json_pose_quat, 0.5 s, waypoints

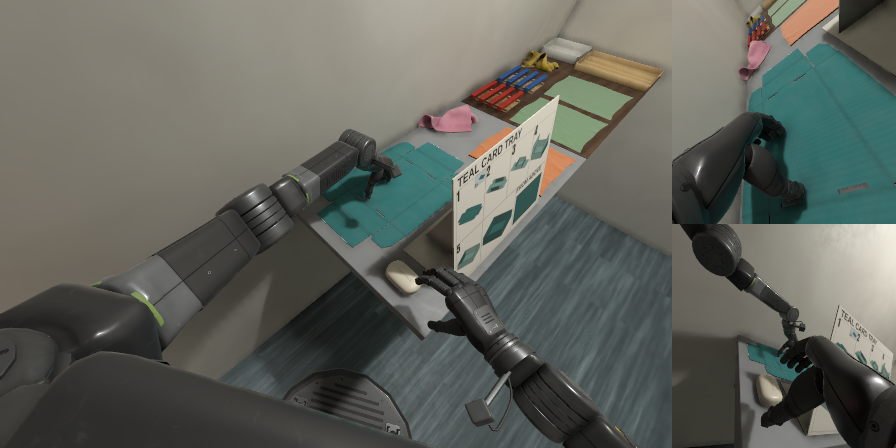R 312 -104 899, 42 49 -76, 67 40 63, 76, tips 15 -9 124, 21 82 125, 4 82 125, -12 81 122, -28 82 109. L 672 39 821, 0 0 -100, -90 45 0, 83, tips 15 2 124, 21 -96 125, 4 -96 125, -12 -97 122, -27 -93 108. Base. Head 14 52. Camera 73 16 1412, 58 15 -80, 24 -97 -1
{"right": {"position": [0.312, -0.104, 0.899], "rotation": [0.078, 0.432, 0.834, 0.334], "gripper": 0.076, "thumb": [0.015, -0.009, 0.124], "index": [0.021, 0.082, 0.125], "middle": [0.004, 0.082, 0.125], "ring": [-0.012, 0.081, 0.122], "little": [-0.028, 0.082, 0.109]}, "left": {"position": [0.672, 0.039, 0.821], "rotation": [0.001, -0.526, 0.850, 0.000], "gripper": 0.083, "thumb": [0.015, 0.002, 0.124], "index": [0.021, -0.096, 0.125], "middle": [0.004, -0.096, 0.125], "ring": [-0.012, -0.097, 0.122], "little": [-0.027, -0.093, 0.108]}, "base": [0.000, 0.000, 0.000], "head": [0.245, 0.909]}

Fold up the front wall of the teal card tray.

{"right": {"position": [0.310, -0.015, 0.845], "rotation": [0.140, 0.394, 0.833, 0.363], "gripper": 0.067, "thumb": [0.015, -0.009, 0.125], "index": [0.021, 0.072, 0.125], "middle": [0.004, 0.073, 0.125], "ring": [-0.012, 0.072, 0.122], "little": [-0.028, 0.074, 0.109]}, "left": {"position": [0.672, 0.039, 0.817], "rotation": [0.001, -0.527, 0.850, 0.000], "gripper": 0.084, "thumb": [0.015, 0.003, 0.124], "index": [0.021, -0.097, 0.125], "little": [-0.028, -0.097, 0.106]}}
